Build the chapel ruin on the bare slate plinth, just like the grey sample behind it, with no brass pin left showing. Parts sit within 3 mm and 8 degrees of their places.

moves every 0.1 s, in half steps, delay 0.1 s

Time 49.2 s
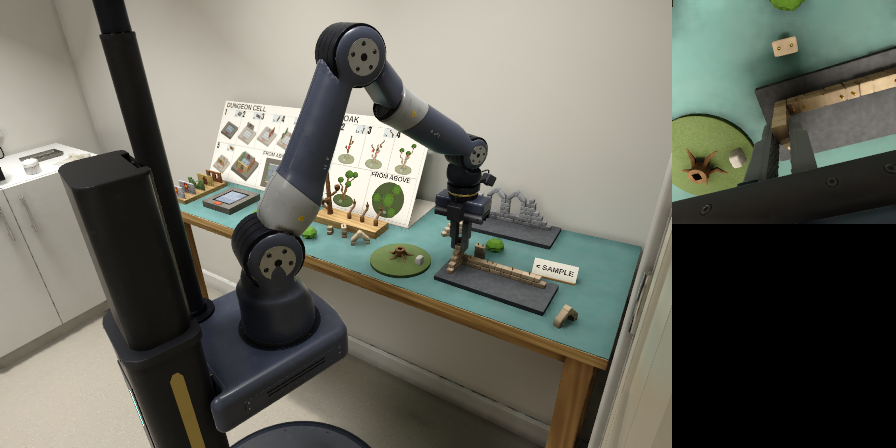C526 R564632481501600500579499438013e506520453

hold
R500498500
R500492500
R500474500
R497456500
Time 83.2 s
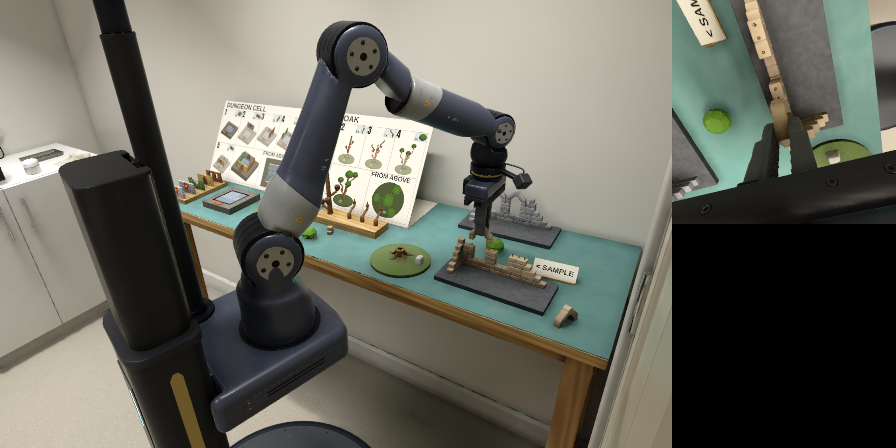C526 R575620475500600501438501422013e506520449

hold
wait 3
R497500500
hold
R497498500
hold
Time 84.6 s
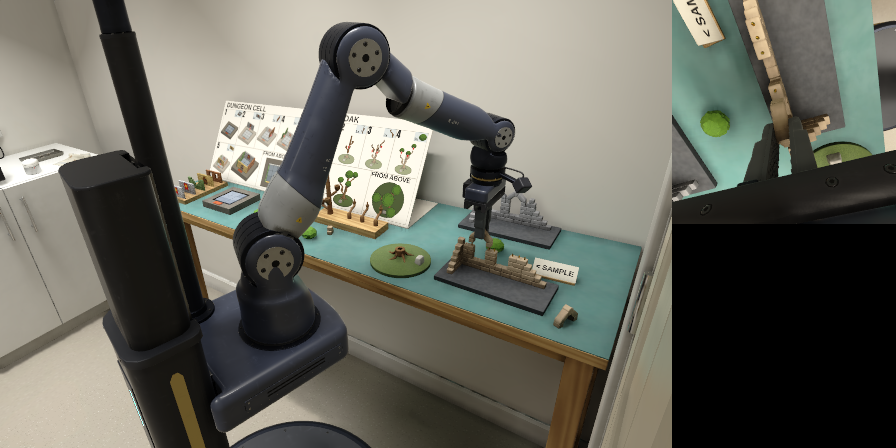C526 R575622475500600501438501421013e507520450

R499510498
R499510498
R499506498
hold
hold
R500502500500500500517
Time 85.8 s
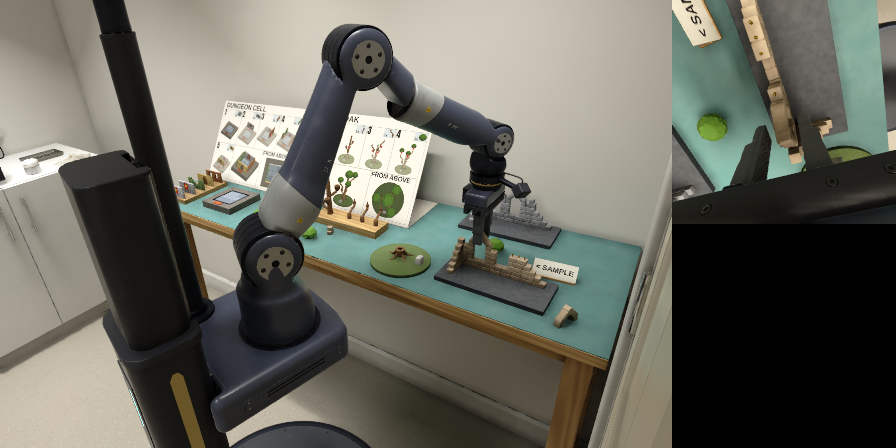C526 R575625475500600501438501421030e508521450

R499468498
R505454490500494500500
R516450473500484500500
R529462451500468500500
R541482432500454500500
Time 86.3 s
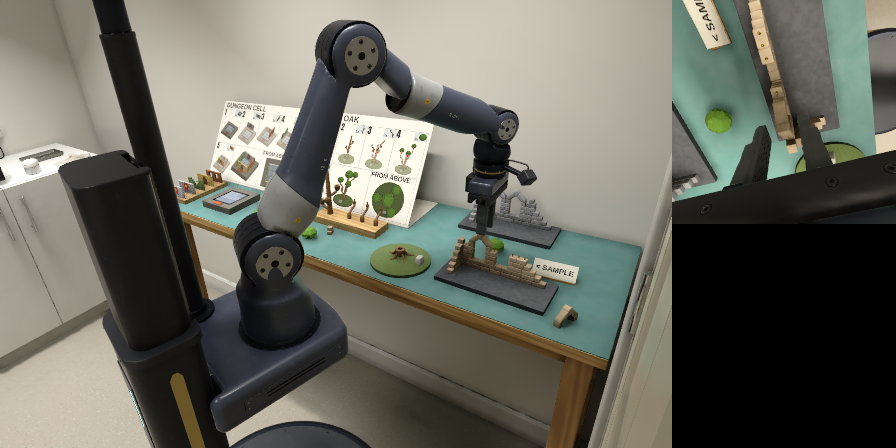C526 R576616473500600501443501418030e506519448

R548502421500446500500
R551516418499442498500
R549524417499442498500
R546530419500444500500
R548536421500446500500
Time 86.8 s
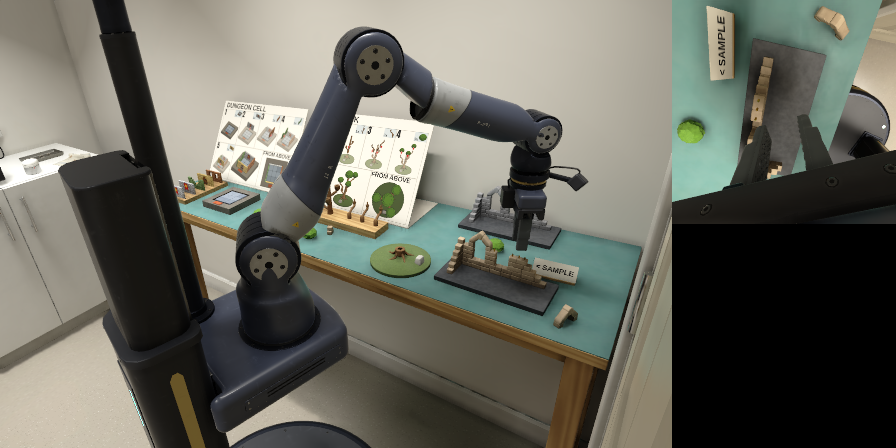C526 R589617452500600500489500401030e513523441

R548542421499444498500
R543544428499448498500
R538546434499456498500
R527544452499468498500
R515538471499480498500
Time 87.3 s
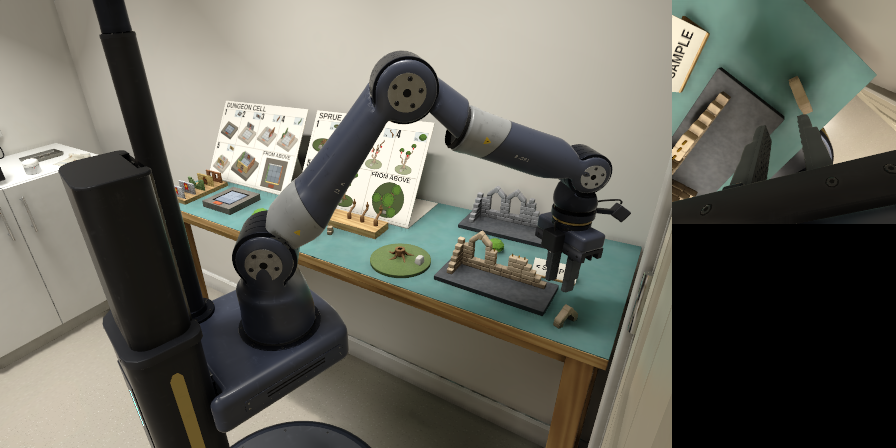C526 R601629432500600500536500407030e526532433

R508524488500490500500
R502510496500496500500
hold
hold
hold
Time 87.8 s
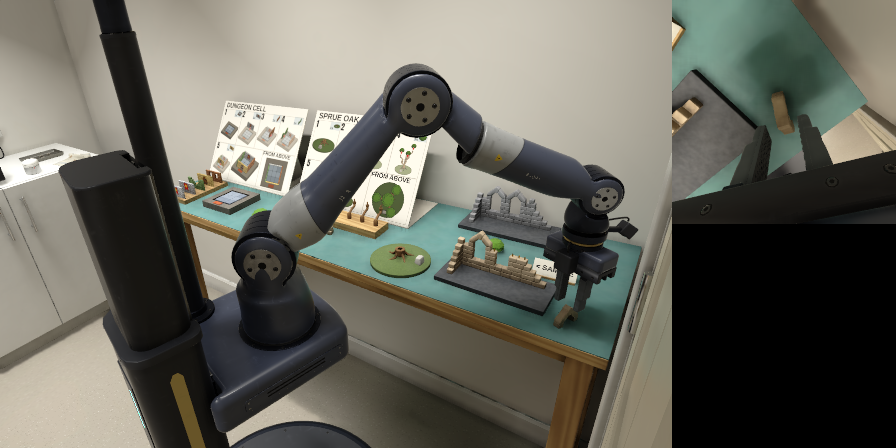C526 R603635427500600500545500411030e530536431

R500500500
R500506500
R498510501500498500500
R498510501
R500510500
R499510498
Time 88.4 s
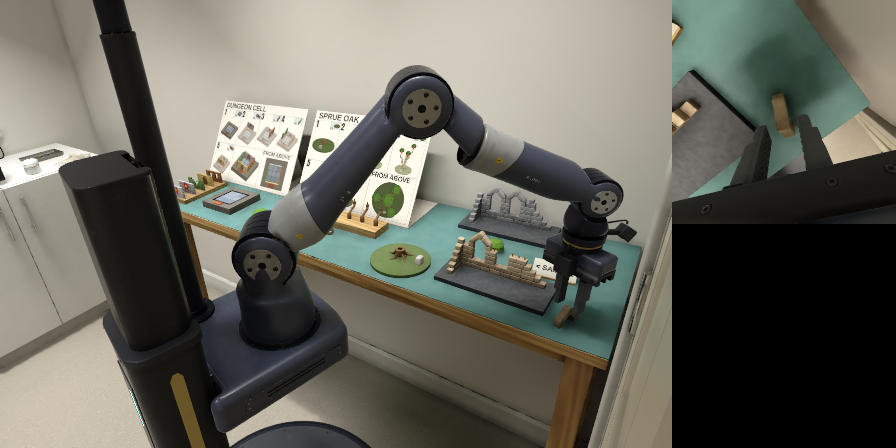C526 R603636428500600500546500411030e530536431

R497508500
R497510500
R498510501
R499510498
R499508498
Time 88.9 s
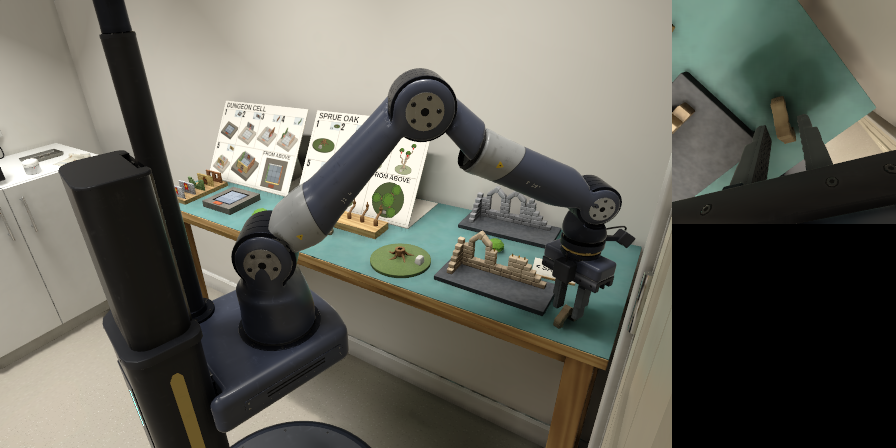C526 R603640428500600500546500411030e531538431

hold
R498500501
R498500501502500499470
hold
R499498498
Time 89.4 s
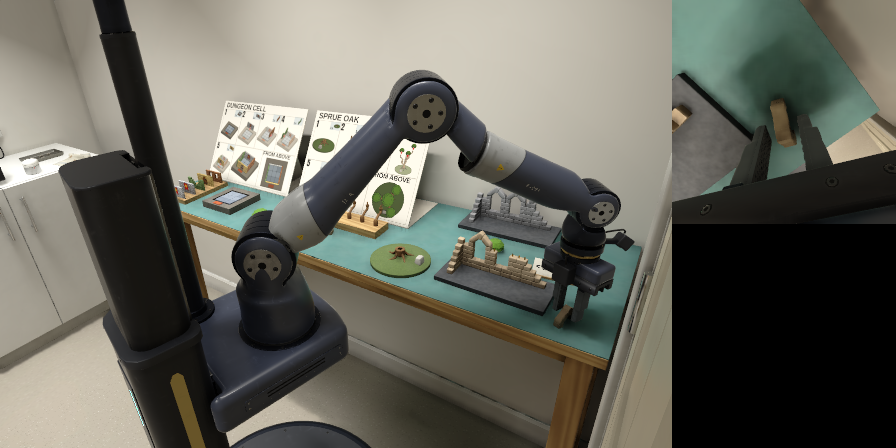C526 R603641428500600500546500411029e532538431

hold
hold
hold
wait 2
R497476500
R497450503500502500500
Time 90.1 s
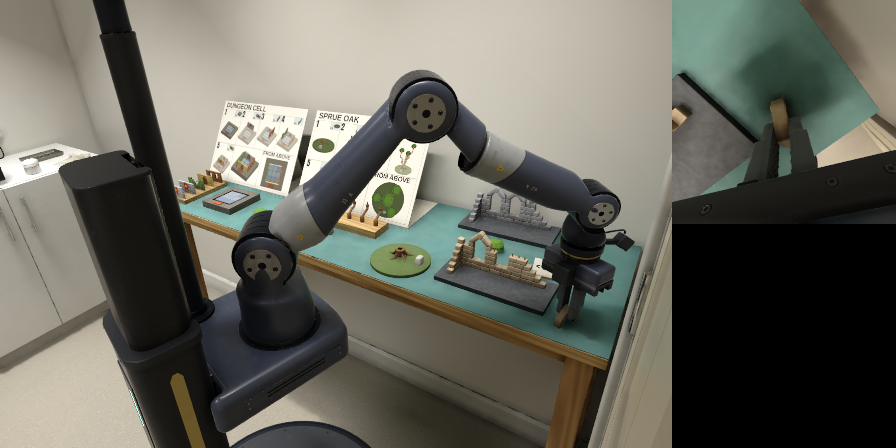C526 R603641428501600500546500411013e532538431

R490426519499516498500
R479414540500534500500
R469418559500548500500
R466432570500558500500
R462444578501566502500
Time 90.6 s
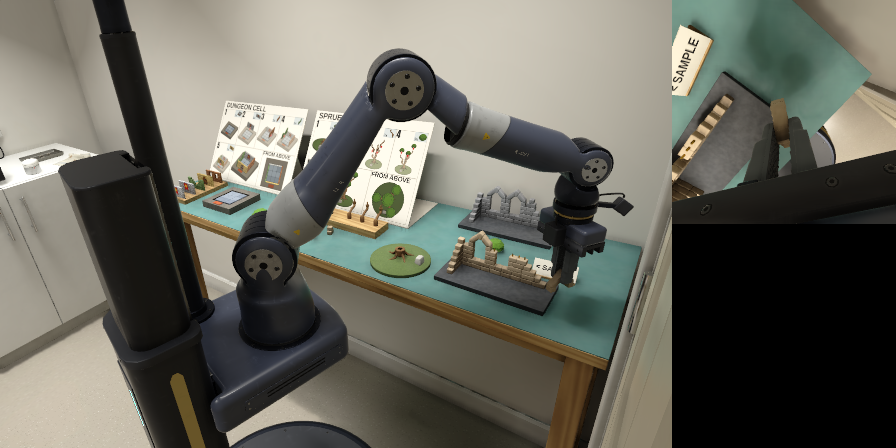C526 R600623435501600500525499403013e523529434

R461454580501568502500
R461466582501572502500
R459480581500572500500
R464502574500566500500
R469524562502554499500
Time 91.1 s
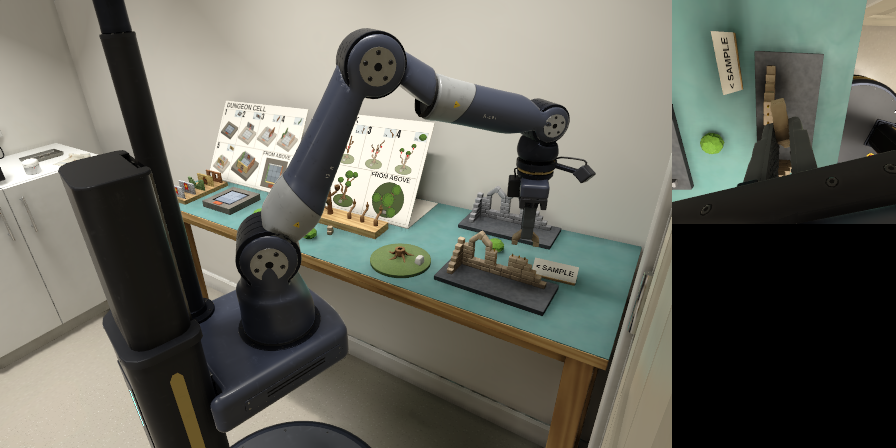C526 R589612457501600499461500408013e512522443

R482538537503532500500
R491538514501512502500
R498524501500504500500
R499508498
hold
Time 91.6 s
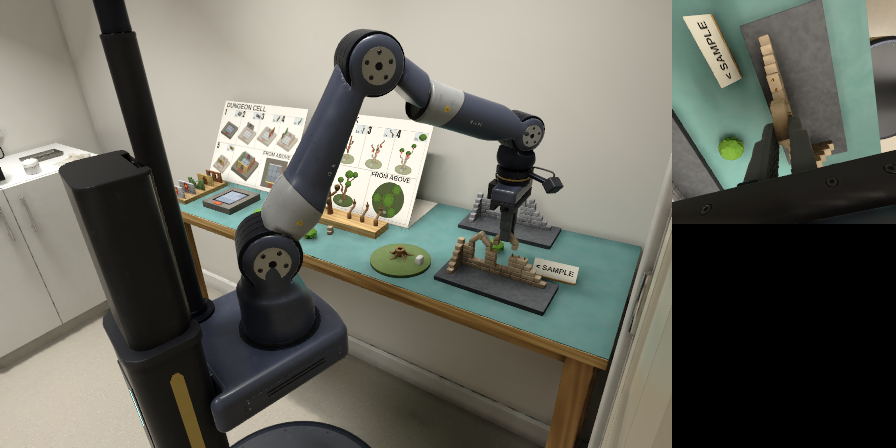C526 R585620467501600500438500421013e513523447

hold
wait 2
R500500500
R498506501
R496510501
R496510501
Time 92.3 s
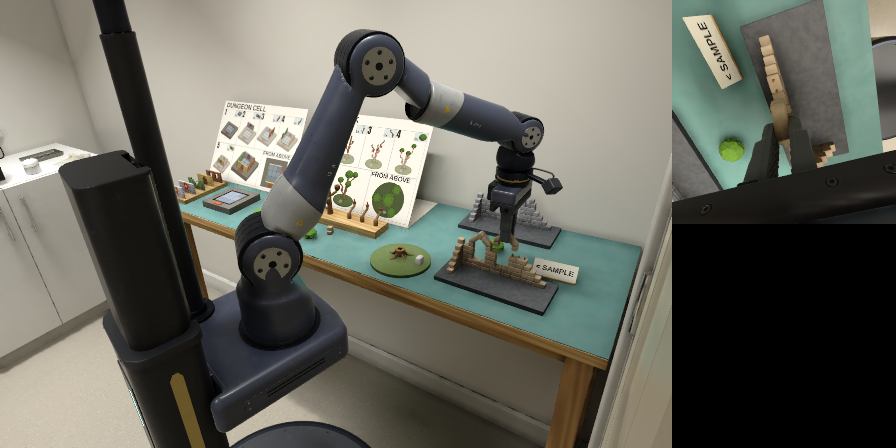C526 R585620467501600500438501422013e513523447

R497508500
R497510500
R497510500
R497510500
R499506498
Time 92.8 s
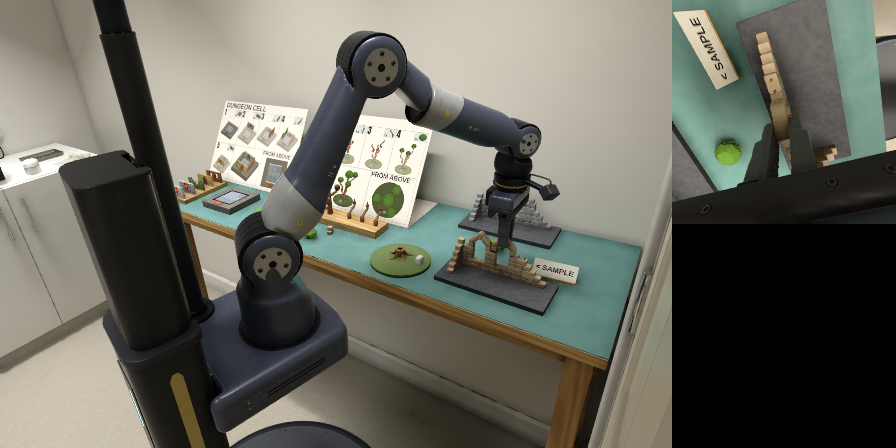C526 R585624467501600500438501421013e514524448

hold
hold
R499500498500498500500
R499500498500498500517
hold
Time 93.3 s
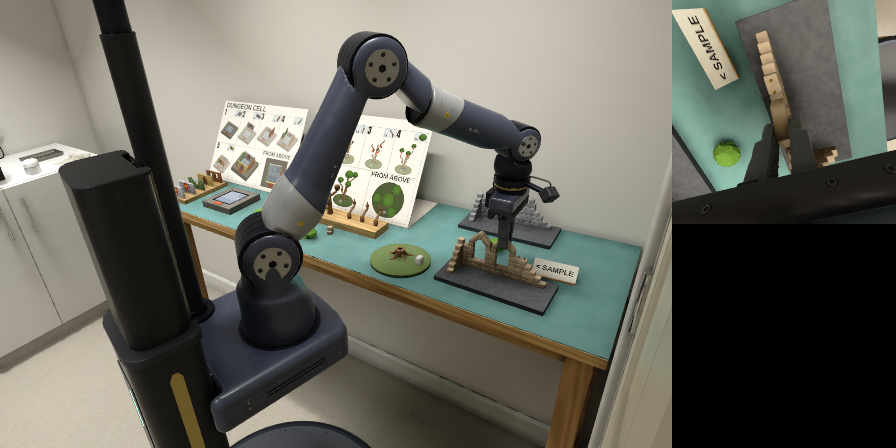C526 R585624467501600500439501421013e514524448

hold
hold
R500496500
R500478500
R496458501
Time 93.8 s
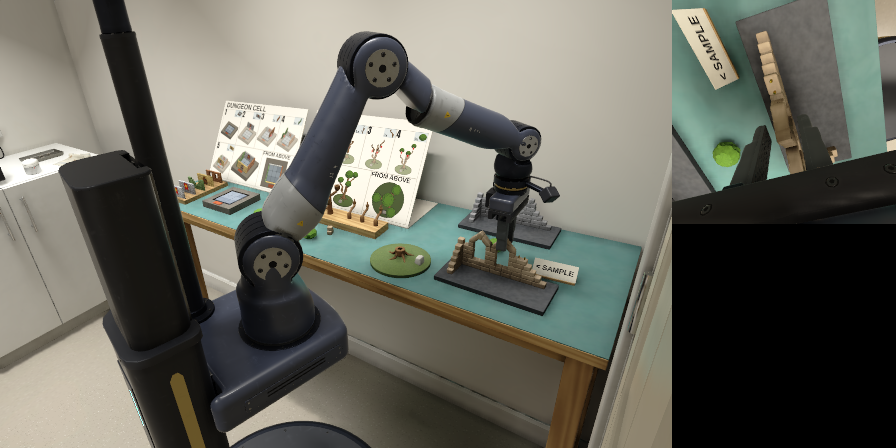C526 R585624467501600500439500421030e514524448

R478444514500490497500
R457442527497476497500
R435456541497462497500
R419476550499454496500
R411488557498452494500
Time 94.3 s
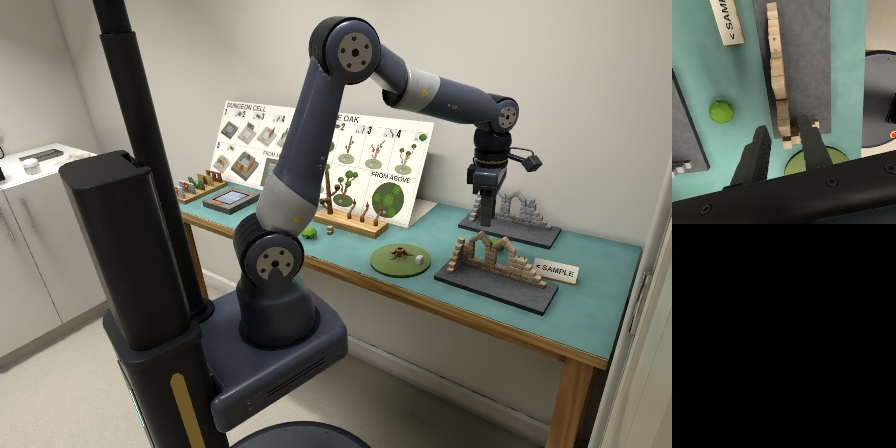C526 R574611474504600499457501410030e503518448

R413496558498450494500
R414504557499450493500
R413510558500452494500
R413512558500452494500
R413514558500450494500
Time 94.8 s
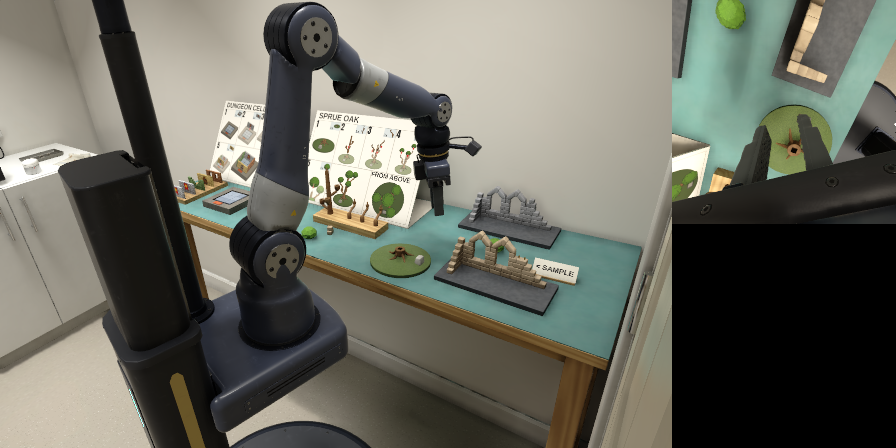C526 R550612491511599500502500400030e487512449

R413516558502450496500
R414518557503452495500
R414520560503452495500
R414522560505452496500
R414524560505452496500
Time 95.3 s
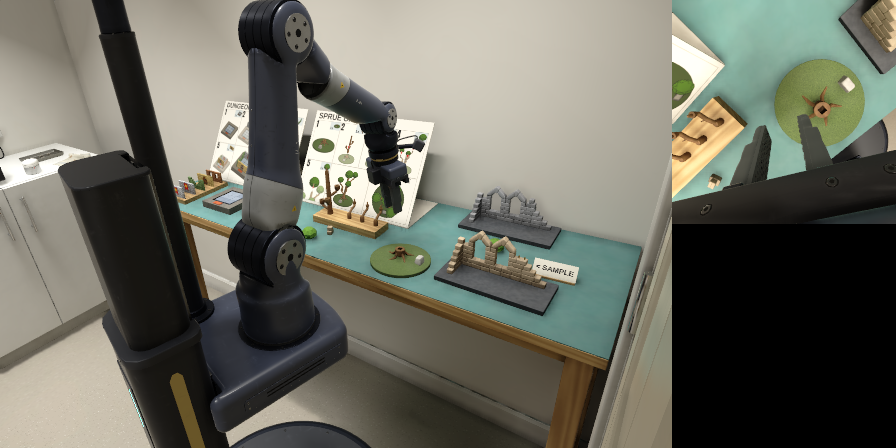C526 R527617507515599507547499412030e477510450

R411526559505450496500
R413528558506452498500
R414532560506452498500
R415534558506452498500
R415538558506454498500
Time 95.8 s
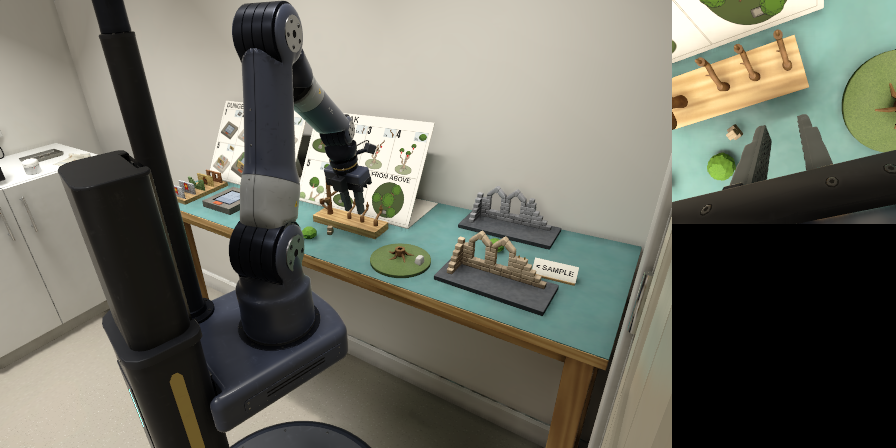C526 R503625524514597518582499442030e473510456

R424540550507460499500
R441540542506466500500
R464538526503478500500
R488532511
R498520501
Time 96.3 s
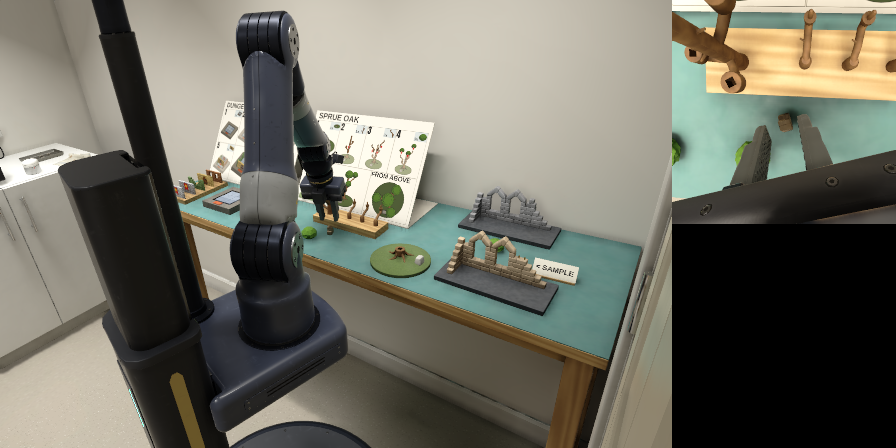C526 R488636535509597524595499469030e471514468

R502506499501500502500
R500500497
hold
hold
R502504499
R502508499
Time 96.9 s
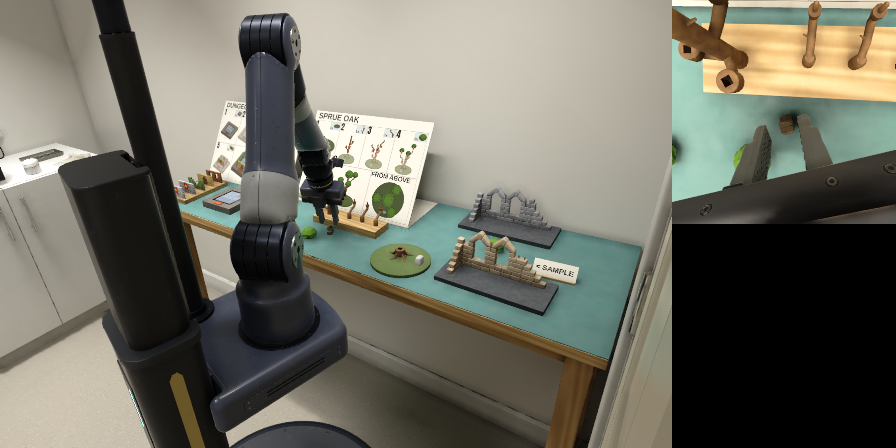C526 R487638535509596525595500469030e471515470

R502510499
R502510499
R500508497
R500508497
R500510497
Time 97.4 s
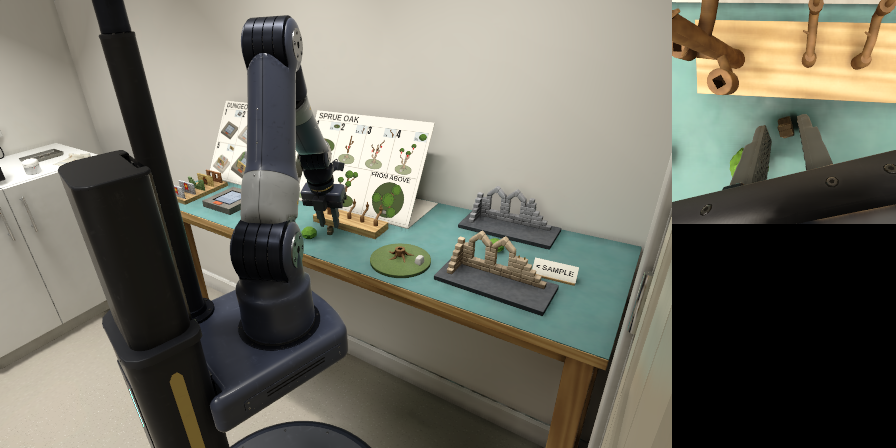C526 R488640535509596525595500469030e472516472

R502510499
R502508499
R500508497
R500510497
R499510498
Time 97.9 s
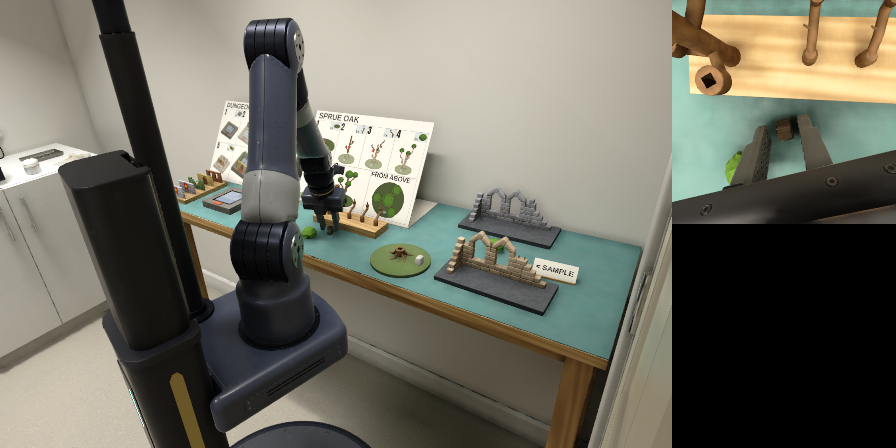C526 R488643535508596525595500469030e472517474

hold
R502500499
R502498499500500500470
hold
hold
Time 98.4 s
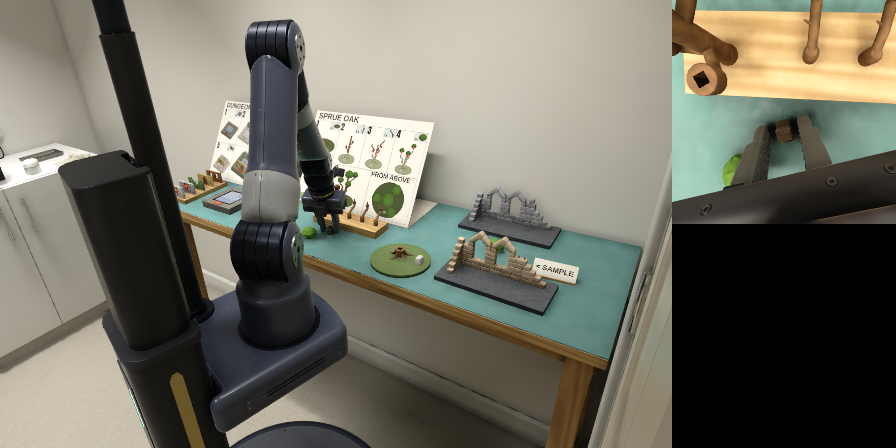C526 R488645535509597525595500469025e472518475

hold
hold
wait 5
R502500496
hold
hold
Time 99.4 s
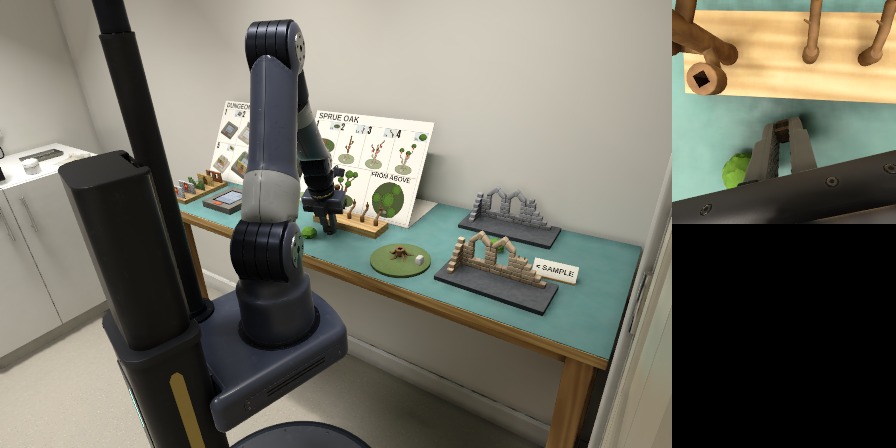C526 R488645535508596525595500469013e472518475

hold
R502478499
R505454496500502500500
R518428487502510499500
R536414474500518500500
R558420460500528500500
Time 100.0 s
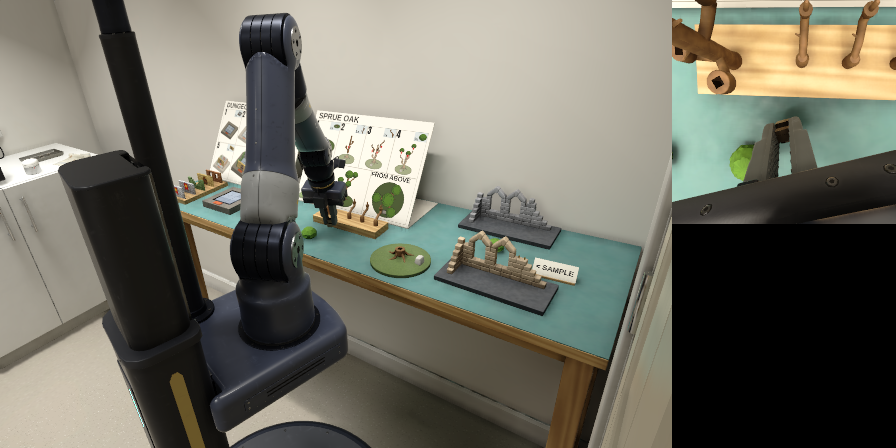C526 R489636534510596525594499466013e471514467

R576432450500538500500
R587446442500544500500
R590456439500546500500
R590464439499546498500
R593468437499548498500
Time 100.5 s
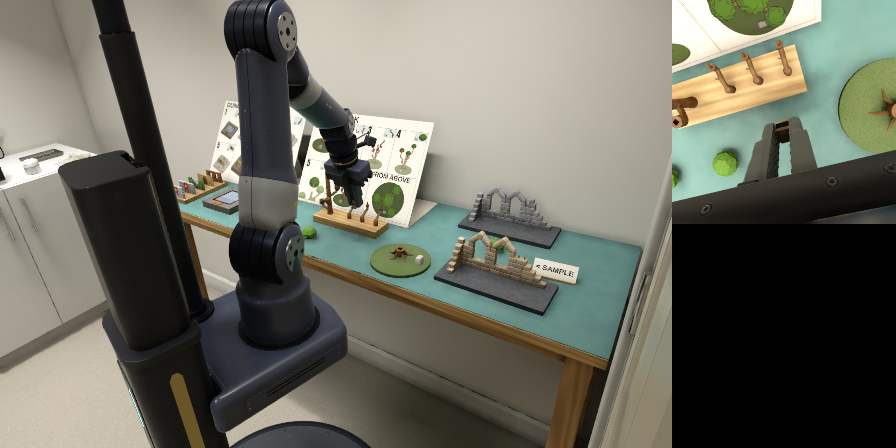C526 R509618520516596521577501436013e471509449

R595474435499548498500
R593478437499548498500
R595482435499548498500
R595484435499548498500
R596488434500548500500
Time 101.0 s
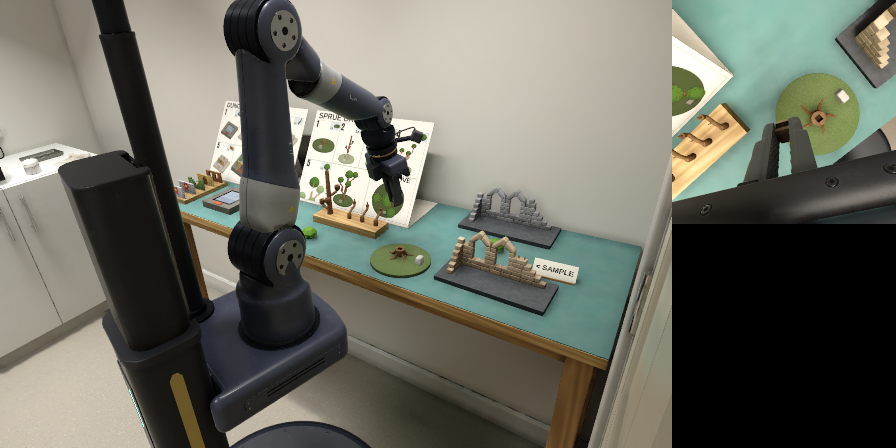C526 R534611503524596511542500409013e473508444

R596490434500550500500
R592494435499548498500
R592496435499548498500
R595498435499548498500
R595502435499548498500
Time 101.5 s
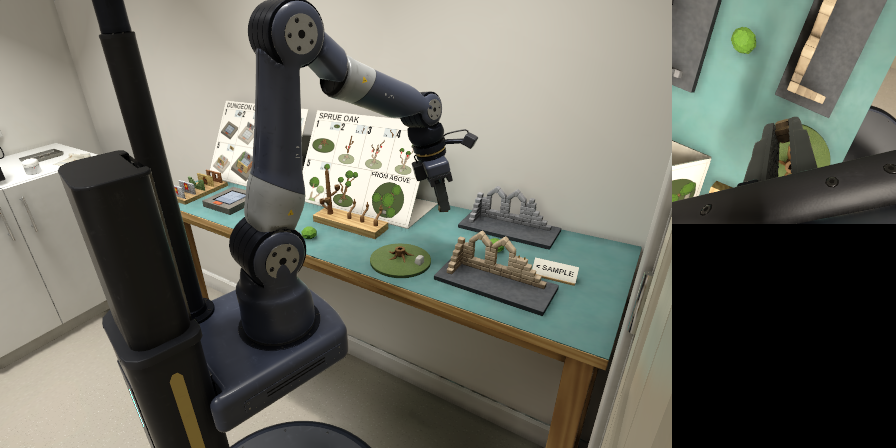C526 R559609485526597500498501400013e483510446

R594506434499548498500
R592510435499548498500
R591518436499548498500
R583526440500544500500
R565538453500536500500
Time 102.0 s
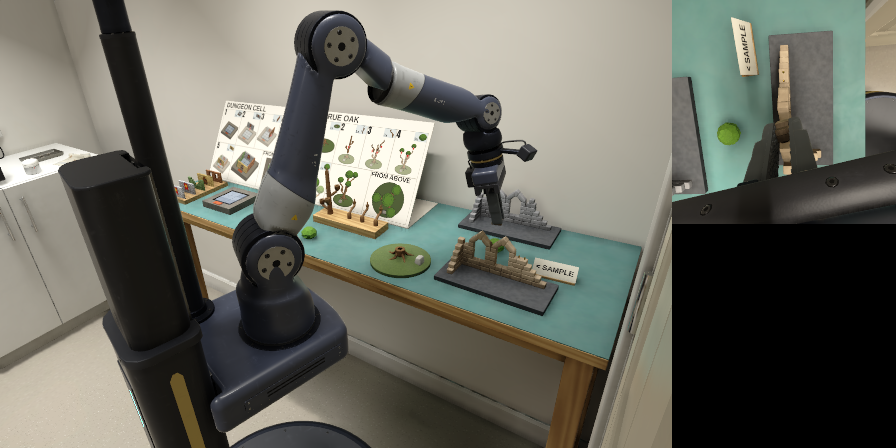C526 R583611467523597488454500411013e500516447

R543546470499524498500
R522548486
R506540495
R499524498502500499500
hold
